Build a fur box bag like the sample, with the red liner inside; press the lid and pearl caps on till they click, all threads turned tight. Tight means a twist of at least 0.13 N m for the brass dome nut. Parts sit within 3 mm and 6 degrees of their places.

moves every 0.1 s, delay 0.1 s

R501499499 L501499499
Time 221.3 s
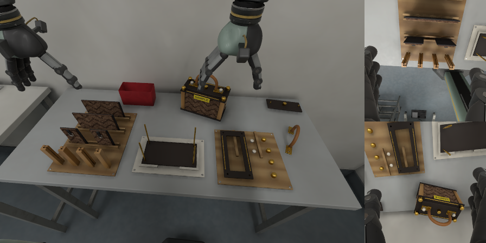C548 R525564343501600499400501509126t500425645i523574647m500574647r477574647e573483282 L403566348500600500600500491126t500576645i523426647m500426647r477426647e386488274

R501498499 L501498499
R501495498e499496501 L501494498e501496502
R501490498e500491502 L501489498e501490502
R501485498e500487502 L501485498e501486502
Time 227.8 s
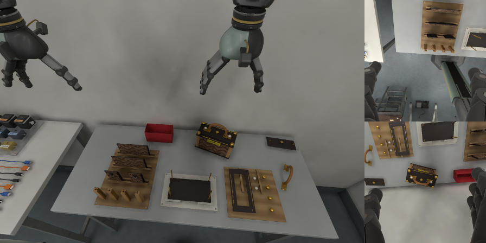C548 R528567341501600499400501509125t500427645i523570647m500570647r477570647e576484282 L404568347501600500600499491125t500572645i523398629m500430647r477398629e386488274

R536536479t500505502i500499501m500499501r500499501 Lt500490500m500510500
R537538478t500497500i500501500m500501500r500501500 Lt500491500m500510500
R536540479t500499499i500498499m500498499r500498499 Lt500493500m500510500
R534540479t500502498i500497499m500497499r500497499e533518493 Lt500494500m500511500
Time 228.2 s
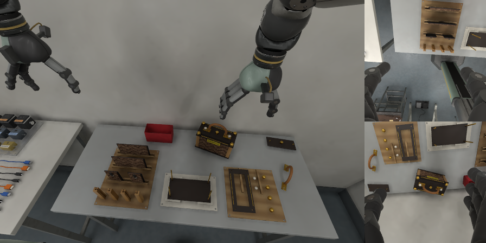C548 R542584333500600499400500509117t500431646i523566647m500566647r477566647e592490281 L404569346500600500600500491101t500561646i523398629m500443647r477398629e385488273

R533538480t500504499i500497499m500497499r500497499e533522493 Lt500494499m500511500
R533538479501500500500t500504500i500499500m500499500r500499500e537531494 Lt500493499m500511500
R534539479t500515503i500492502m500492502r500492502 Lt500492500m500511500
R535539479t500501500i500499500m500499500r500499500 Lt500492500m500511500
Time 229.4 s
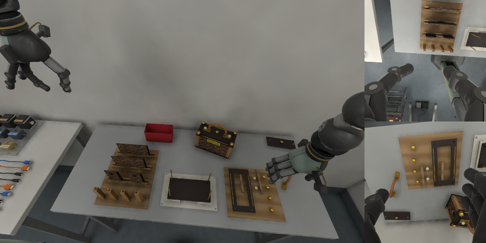C548 R587636308499600500400499509108t500436645i523562647m500562647r477562647e635536258 L404568347500600500600500491039t500533645i523398629m500476647r477398629e385488273

Lt500490497i500503502m500516495r500503502
Lt500497500i500499500m500499500r500499500
R498499500 Lt500496500m500495501
Lt500498501m500492502
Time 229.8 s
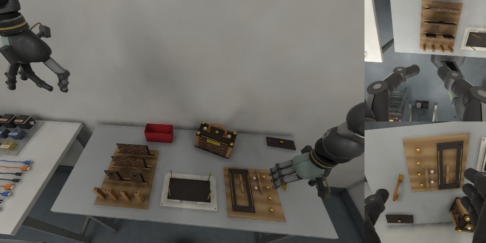C548 R589637307499600500400499509108t500436645i523562647m500562647r477562647e636537257 L404569347500600500600500491028t500527644i523398630m500482645r477398630e385488274

hold
L500499497
R499498499 L499499497
hold
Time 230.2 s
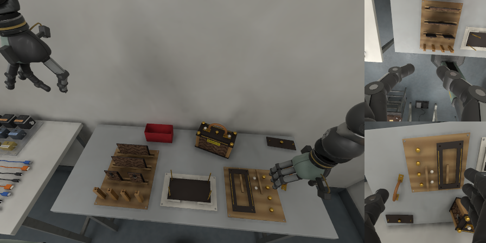C548 R588637307500600500400500509108t500436645i523562647m500562647r477562647e635537257 L404569346500600500600500491031t500525645i523397629m500477647r477397629e385488273

R499499499 L499499498
hold
hold
L502503497
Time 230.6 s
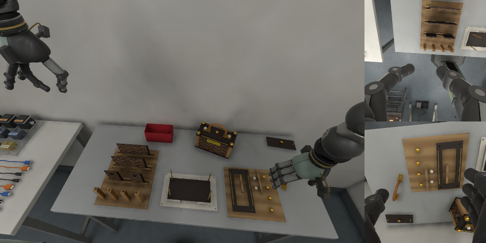C548 R588637307500600500400500509108t500436645i523562647m500562647r477562647e636537257 L404569346500600500600500491031t500525645i523397629m500477647r477397629e385488273

L504507495
L504506495
hold
hold
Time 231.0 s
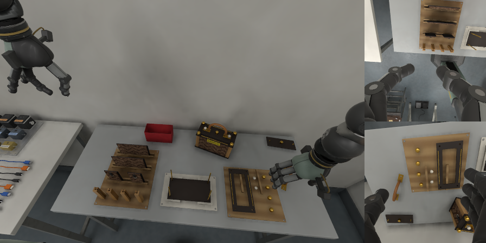C548 R588637307500600500400500509108t500436645i523562647m500562647r477562647e636537257 L405571345500600500600500491031t500525645i523397629m500477647r477397629e384489273

hold
L499499499
L497499498500499500500
L493500497501497500500
L489500495501494499500
L484501493501492499500e493502493
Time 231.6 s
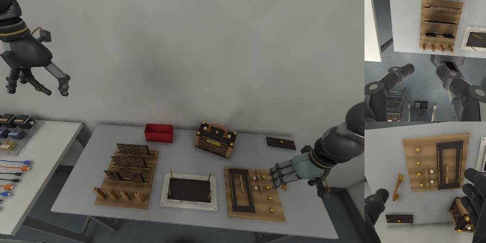C548 R588637307500600500400500509108t500436645i523562647m500562647r477562647e635537257 L404571345500600500600500493031t500525645i523397629m500477647r477397629e383489272

L480503492501490499500e492502490
L478504491502488499500e490505488
L475506489502486499500e486508486
L473508487502484498500e484509484
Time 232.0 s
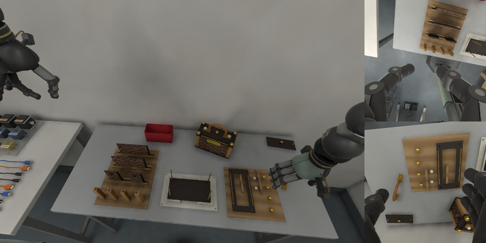C548 R588637307500600500400500509108t500436645i523562647m500562647r477562647e636537257 L396572342502600502600498508031t500525645i523397629m500477647r477397629e378491267

L473511485501483497500e483511483
L472515482501481497500e482514482
L474519481500481496500e482517481
L477523480500480495500e481521481
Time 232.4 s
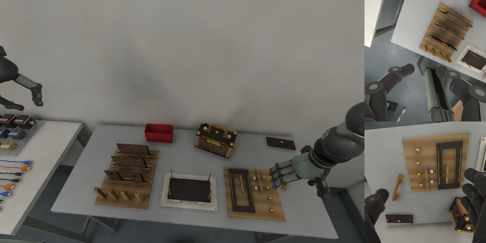C548 R588637307500600500400499509108t500436645i523562647m500562647r477562647e636537257 L383579335506600506593493537031t500525645i523397629m500477647r477397629e368499256

L482527480499479494500e480524482
L487530481499479494500e481527484
L493535482498480493500e481531486
L500538483497480492500
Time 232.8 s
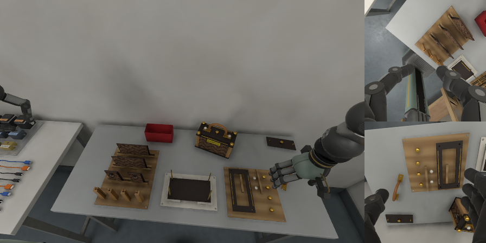C548 R588637307500600500400500509108t500436645i523562647m500562647r477562647e636537257 L376589329513599507578486561031t500525645i523397629m500477647r477397629e361507249

L508541484496481491500
L516542486495482491500e486539497
L524542489494483491500e487542501
L533541492494485491500e490543506
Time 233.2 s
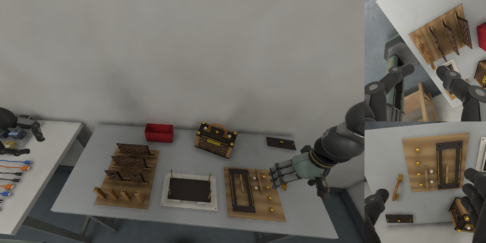C548 R589637307500600500400500509108t500436645i523562647m500562647r477562647e636537258 L381610322526596506551481584031t500525645i523397629m500477647r477397629e353528245

L540539494494487492500e492544509
L546537496493489492500e494543514
L551533497493491493500e499540522
L554528497493492495500
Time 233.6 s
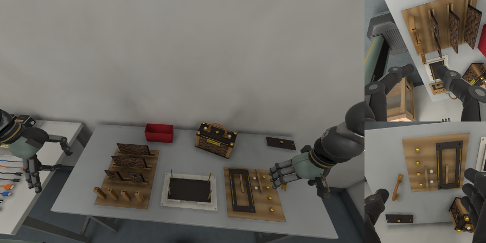C548 R589637307500600500400500509108t500436645i523562647m500562647r477562647e636537258 L396625320536593503534484593031t500525645i523397629m500477647r477397629e351541249

L557523497493494496500
L556520495492495497500e507529533
L555515495493496499500e510521534
L555512495494497500500e514516541
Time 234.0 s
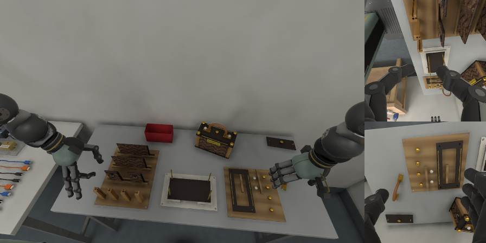C548 R588637307500600500400500509108t500436645i523562647m500562647r477562647e636537257 L419636319542591496524493597031t500525645i523397629m500477647r477397629e352555260

L548510493495498502500e515512538
L543508491496499504500e517507538
L537505490497499505500e518501537
L530504490498499506500e519494536
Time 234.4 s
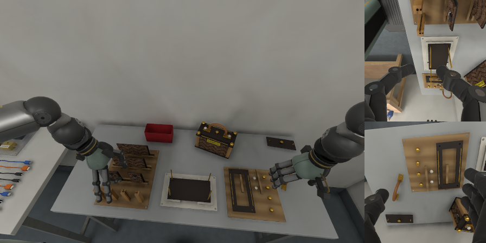C548 R588637307500600500400500509108t500436645i523562647m500562647r477562647e636537257 L441642316539592490521502598031t500525645i523397629m500477647r477397629e359561277

L524504490499499507500e519492533
L517503491500499508500e520490531
L512502492500499508500e520485529
L507502494501499509500e521483528
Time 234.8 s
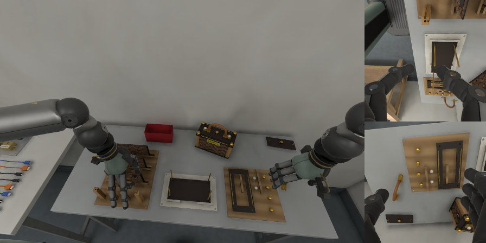C548 R588637307500600500400500509108t500436645i523562647m500562647r477562647e636537257 L452644312527595489518506598031t500525645i523397629m500477647r477397629e369555294

L503502495502498509500e519483523
L499501496503498509500e518481520
L496500498503498508500e518480517
L494500499503498507500e515484513
